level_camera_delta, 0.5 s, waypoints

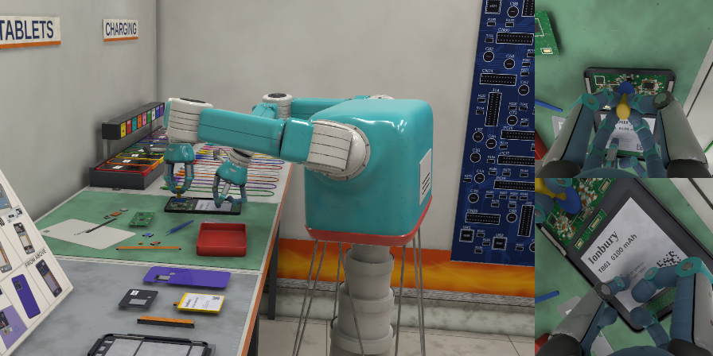R -111 483 1568, -37 93 1, 93 37 -4, 5, tips 0 0 123, 19 0 91, 0 19 91, -19 0 91. L -223 453 1591, 1 99 -13, -69 10 71, 11, tips 0 12 121, 12 0 122, 0 -12 121, -12 0 121. Base. Camera 1303, 1 25 97, 100 -4 0

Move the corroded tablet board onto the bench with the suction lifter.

R502515502500500497504t500496503i500500501m500501500r500500501 L500516502496500500489t500472479i458499450m501540453r539499463
